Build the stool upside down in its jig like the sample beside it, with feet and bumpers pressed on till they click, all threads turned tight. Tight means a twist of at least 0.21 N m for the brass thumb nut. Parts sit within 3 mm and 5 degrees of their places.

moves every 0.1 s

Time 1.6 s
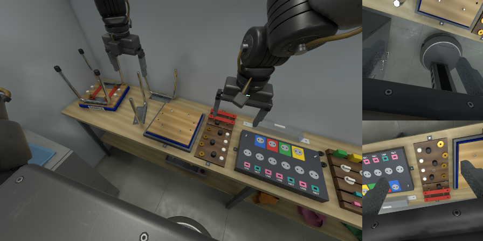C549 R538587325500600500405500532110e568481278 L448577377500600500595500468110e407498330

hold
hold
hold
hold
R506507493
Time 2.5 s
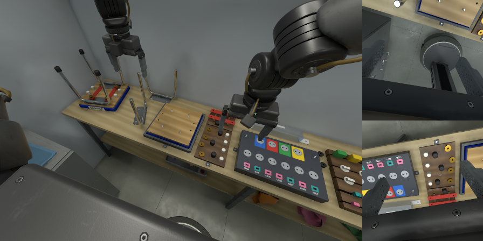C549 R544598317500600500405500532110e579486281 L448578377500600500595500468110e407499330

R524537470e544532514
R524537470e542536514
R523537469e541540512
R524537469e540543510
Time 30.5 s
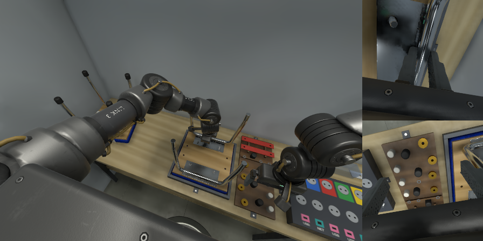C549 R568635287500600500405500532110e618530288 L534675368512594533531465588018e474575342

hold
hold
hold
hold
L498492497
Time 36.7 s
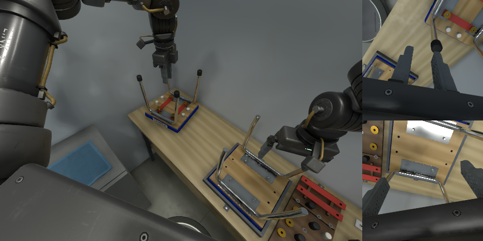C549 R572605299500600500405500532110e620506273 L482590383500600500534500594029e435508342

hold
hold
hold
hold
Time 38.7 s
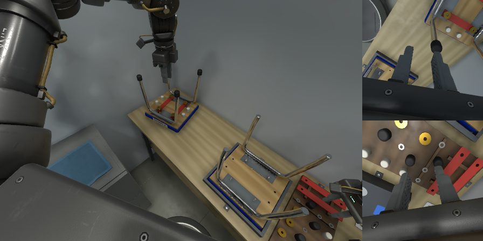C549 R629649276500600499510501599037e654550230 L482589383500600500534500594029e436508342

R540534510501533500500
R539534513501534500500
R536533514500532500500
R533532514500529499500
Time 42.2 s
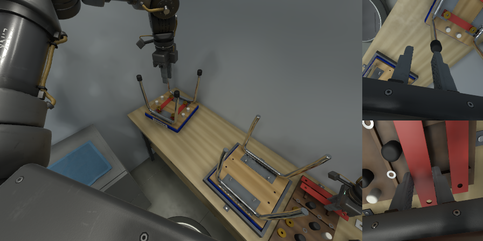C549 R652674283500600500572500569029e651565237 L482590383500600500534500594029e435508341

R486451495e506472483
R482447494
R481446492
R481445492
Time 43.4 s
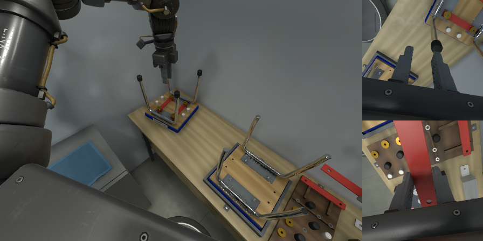C549 R625614278501600500583499555029e652533225 L482590383500600500534500594029e436508342

R455500521500532501500e490485542
R452507524500536501500e486488551
R450509525500538500500
R450508525500538500500
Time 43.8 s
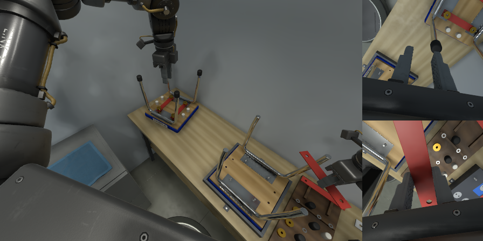C549 R605617288501600499600499506029e646527246 L482590383500600500534500594029e436508341

R450509523501538501500
R451509524501538501500
R452509524501538500500e467498552
R452510524500537500500e464500551
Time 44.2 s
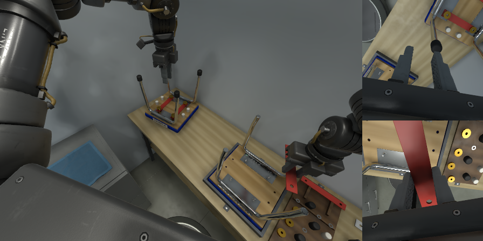C549 R585621298501600500589499454029e634526269 L482590383500600500534500594029e435508342

R457515523500532500500e466508545
R463523523501526500500e470517539
R473536521501516500500e475528533
R482546519501507501500e481540526
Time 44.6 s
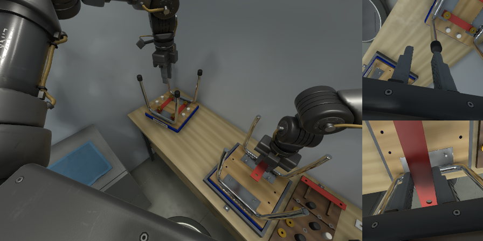C549 R571633307501600500570499429029e621533286 L482590383500600500534500594029e436508341

R488551518e485547520
R489553518501501500500e483547518
R489553518e482543516 Le501500500
R490549516e481538513
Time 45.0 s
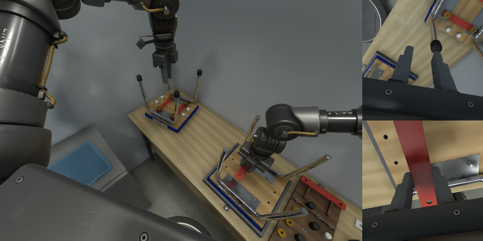C549 R565655315500600500569500427029e614552294 L482590383500600500534500594029e436508341

R493541512
R496530508
R500515504
R501505501
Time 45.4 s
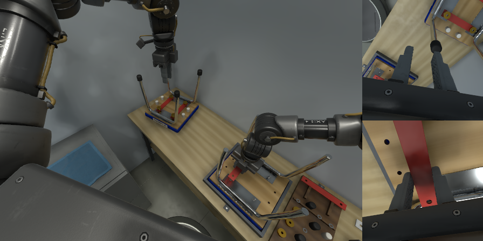C549 R563666318500600500569500428029e609562297 L482590383500600500534500594029e436507341

hold
R500499499
hold
hold
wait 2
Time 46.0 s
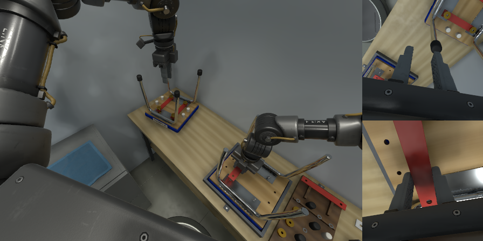C549 R563666318500600500569500428029e609562297 L482590383500600500534500594029e436508341

hold
R501499499
hold
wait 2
R499505500
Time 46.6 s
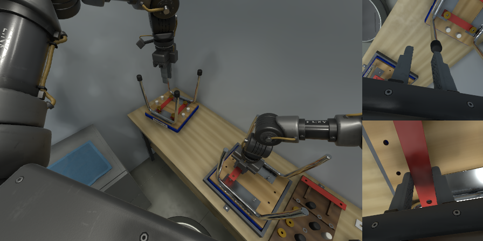C549 R564666317500600500569500428029e610562296 L482590383500600500534500594029e436508341

R499511500
R499515500
R499515501
R499515500500499500500
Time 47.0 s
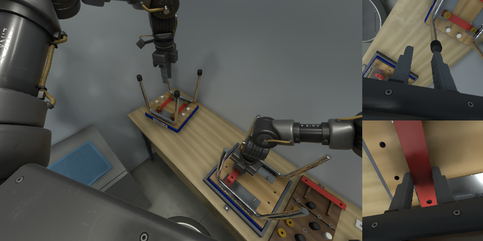C549 R563671317500600500569500428029e608567296 L482590383500600500534500594029e436508341

R500514500
R500512499
R500509500
R500504500
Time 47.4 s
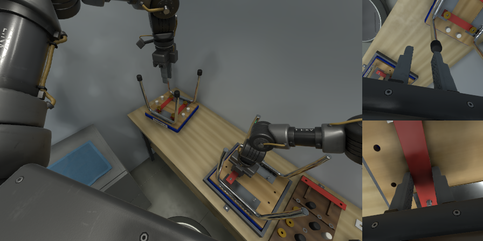C549 R563677318500600500570500428029e607571296 L482590383500600500534500594029e436508341

R500501500
hold
hold
R500501500500500500510
R500501500500500500508
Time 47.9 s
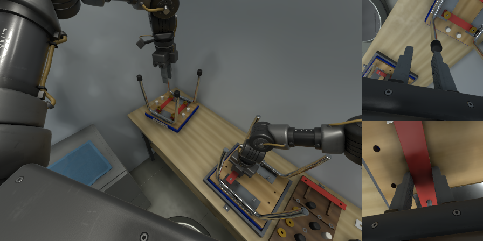C549 R563677318500600500570500428033e608571296 L482590383500600500534500594029e436508341

hold
hold
hold
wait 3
R501492499
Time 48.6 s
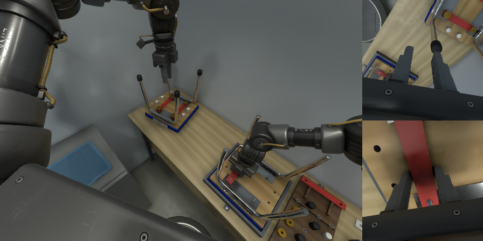C549 R563677318500600500570500428037e608571296 L482590383500600500534500594029e436508341

R501482499500501500500
R503468500500504500500e507475500
R505459500500507500500e509468499
R508450499500511500500
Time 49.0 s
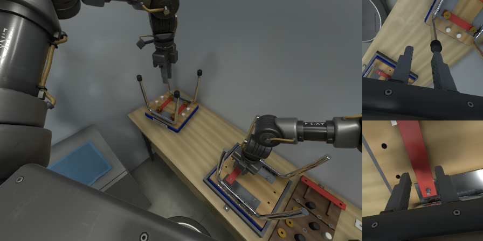C549 R564666318500600500566500425037e610562296 L482590383500600500534500594029e436508341

R512447498500515500500
R514444499499517500500
R515443499499518500500
R514443499499518500500e513459486
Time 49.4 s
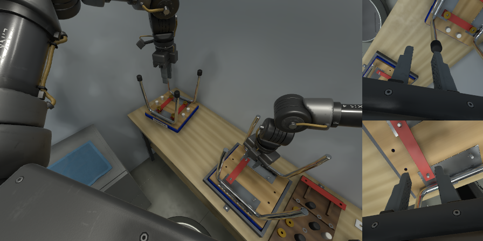C549 R570642317500600500546500411037e618546291 L482590383500600500534500594029e436508341

R514445499500517500500e510452484
R518448497500519500500e510451480
R525455494499521500500e514461475
R536465490499523500500
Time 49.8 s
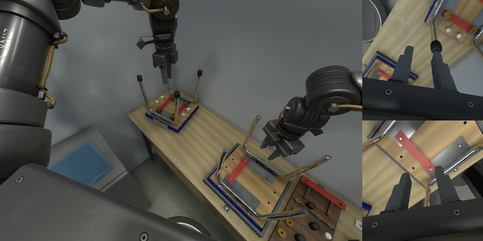C549 R578621316500600500520500402037e623528283 L482590383500600500534500594029e436508341

R545475486499525500500e527481463
R551482484500527500500e527483459
R553484483500528500500e527489457
R553484482500528500500e526495456
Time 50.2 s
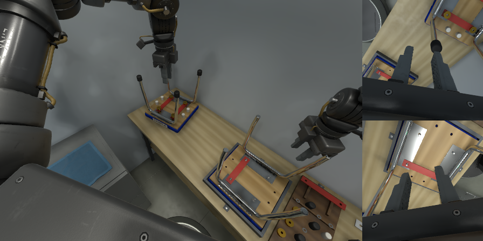C549 R598612310500600500482500402037e634521266 L482590383500600500534500594029e435508341

R553485483499528500500e523498458
R552489484499527500500
R550494485500525499500e515502467
R543509489500519499500e512506477
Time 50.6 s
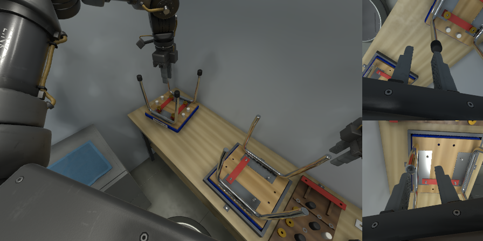C549 R620607303499600500446500416037e643521249 L482590383500600500534500594029e436508341

R537524493500513499500
R531540497499508500500
R527548500500505500500
R526553500500503499500
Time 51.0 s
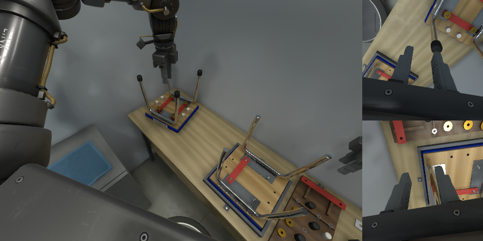C549 R634622301499600499434499425037e647531246 L482590383500600500534500594029e436508342

R525552500501502499500
R524552500501502499500e504535504
R524552499500503500500e504539503
R524552500500503500500e501537506
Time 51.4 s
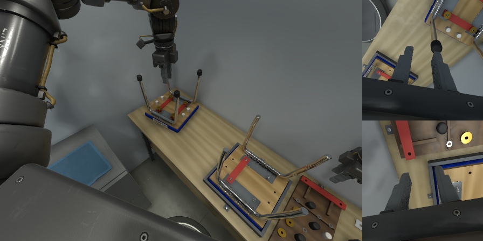C549 R644644301500600499431499427037e649545248 L482590383500600500534500594029e436508342

R525553500501503500500
R524552501501502499500
R521548501501502499500
R515540501
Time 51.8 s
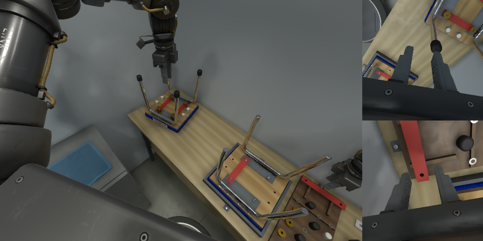C549 R654665301500600499428499430037e647558252 L482590383500600500534500594029e435508341

R509529501501501500500
R503515501
hold
hold
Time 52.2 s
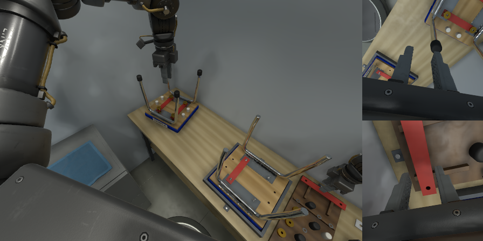C549 R657673301500600500428500431037e646564254 L482590383500600500534500594029e436508341

hold
hold
R500506501
R500512501
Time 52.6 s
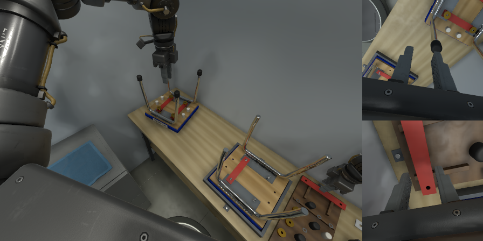C549 R657674301500600500428500431037e646564255 L482590383500600500534500594029e436508341

R500517500
R500519500
R500517500
R500513500500501499500
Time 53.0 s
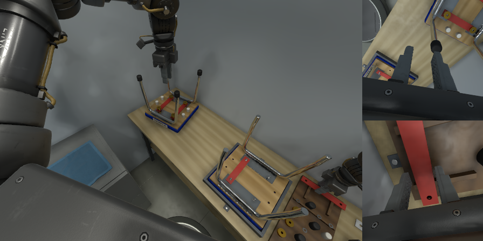C549 R657681301500600500428500431037e644570257 L482590383500600500534500594029e436508341

R499507500
R500502500500500500500
hold
R500500499500500500463
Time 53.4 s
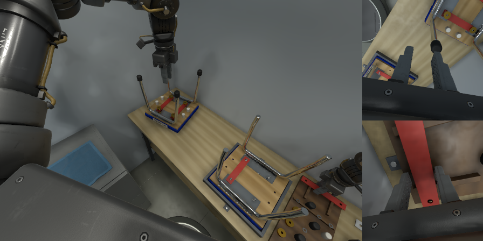C549 R657683301500600500427500431037e643571257 L482590383500600500534500594029e436508341

hold
hold
hold
hold
hold
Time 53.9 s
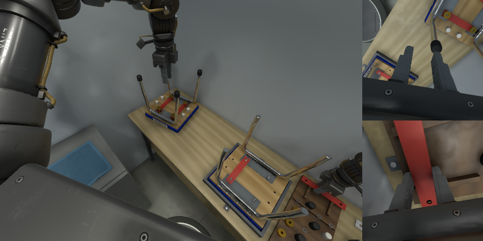C549 R657683301500600500427500431029e643571257 L482590383500600500534500594029e436508341

R499491500
R499482500
R498470498e508476491
R495461494
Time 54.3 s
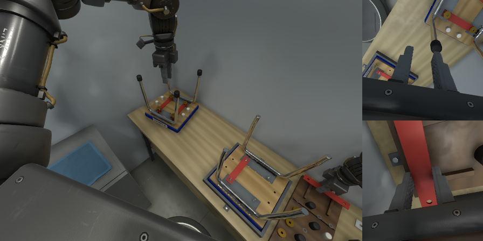C549 R656677301500600500427500431029e645566255 L482590383500600500534500594029e435508341

R492453489
R489450485
R488448483
R487447483e509469471
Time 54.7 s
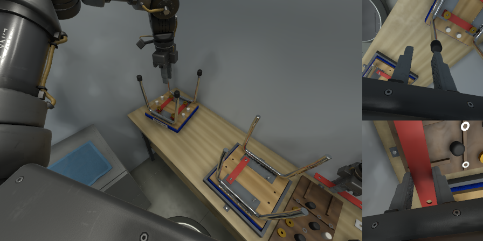C549 R652657295501600500427501431029e651554244 L482590383500600500534500594029e436508341

R486447483
R486448483499499500500
R482453484499497500500
R477460487499493501500
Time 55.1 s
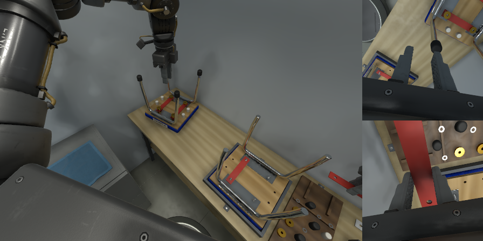C549 R646636288501600500429501430029e653544233 L482590383500600500534500594029e436508342

R466475492499485501500
R456490497499477500500
R449500501500472500500e495493520
R445504503500469500500e493493528
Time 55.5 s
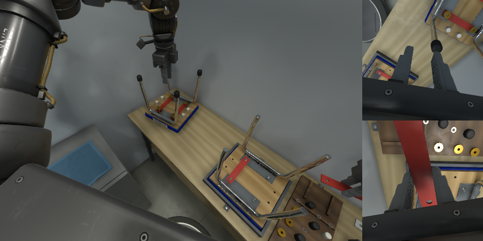C549 R632629286501600500447500415029e652540235 L482590383500600500534500594029e436508342

R443506503500469501500e490496535
R443507502499469501500e488498540
R444507502499469501500e485499544
R446509503500469500500e480502548
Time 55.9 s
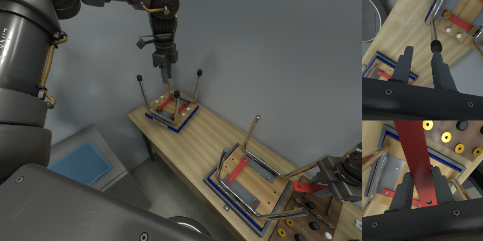C549 R606632287501600500495500400029e647539251 L482590383500600500534500594029e436508342

R452516505500469500500e478508548
R461525507500471501500e480517541
R472536511500472501500e481527535
R482545513500473500500e484535529
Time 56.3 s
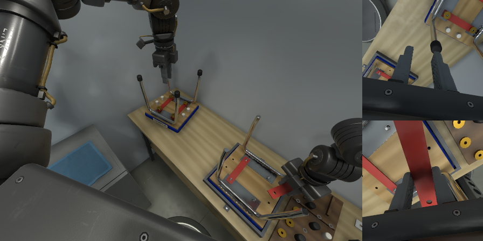C549 R589643290500600500538500408029e639545269 L482590383500600500534500594029e436508341

R489549513500475500500e486537521
R491548513501477500500e486535517
R494540510501483500500
R496527507501489500500
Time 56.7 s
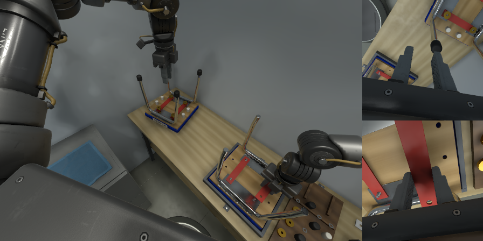C549 R585662295500600500566500425029e632559277 L482590383500600500534500594029e436508341

R498515503
hold
R501500500500500500500
hold
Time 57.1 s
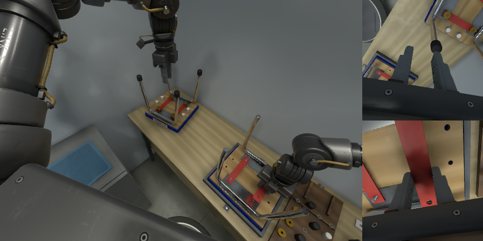C549 R584666296500600500569500428029e632563278 L482590383500600500534500594029e436508341

R500499500
hold
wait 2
R500504499
R500510499
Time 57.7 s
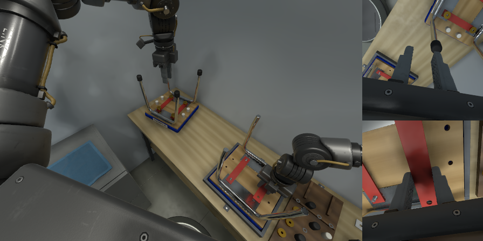C549 R584666296500600500569500428029e632563277 L482590383500600500534500594029e436508341

R500515499
R500516499
R500515500
R500514500500499499500
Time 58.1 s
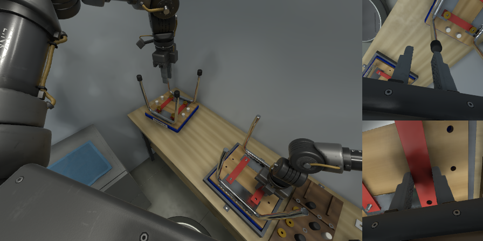C549 R584673296500600500569500428029e631568277 L482590383500600500534500594029e436508341

R500511500
R500509499
R500505499
hold
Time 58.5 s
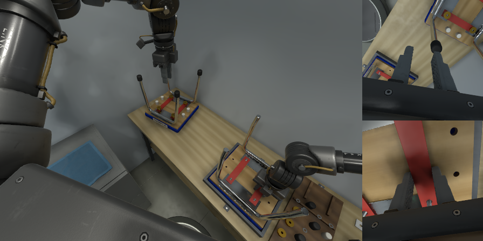C549 R585677296501600500570499428029e630571278 L482590383500600500534500594029e436508341

hold
R500502500500500501510
R500502500500500501508
hold
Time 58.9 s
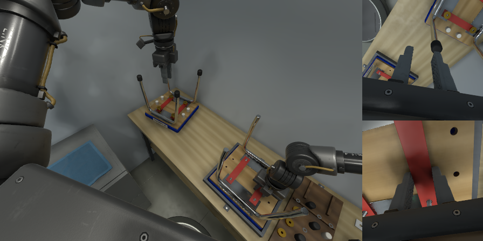C549 R585677296501600501570500428029e630571278 L482590383500600500534500594029e436508342

hold
hold
hold
hold
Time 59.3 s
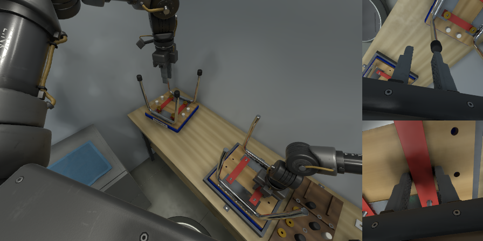C549 R584677296500600500570500428037e630571277 L482590383500600500534500594029e436508341

hold
R500492499
R501485498
R505480493
